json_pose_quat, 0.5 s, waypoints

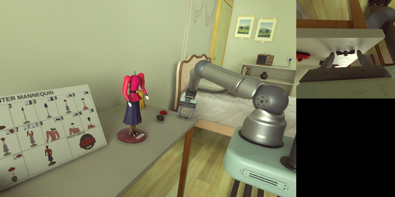R 478 -329 18, -8 69 -72, -99 -12 0, 73. Base. Camera 82 854 487, 48 -83 -29, -85 -52 7
{"arm": {"position": [0.478, -0.329, 0.018], "rotation": [0.250, -0.694, 0.614, 0.280], "gripper": 0.073}, "base": [0.000, 0.000, 0.000]}

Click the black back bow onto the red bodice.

{"arm": {"position": [0.477, -0.329, 0.018], "rotation": [0.249, -0.694, 0.615, 0.279], "gripper": 0.056}}
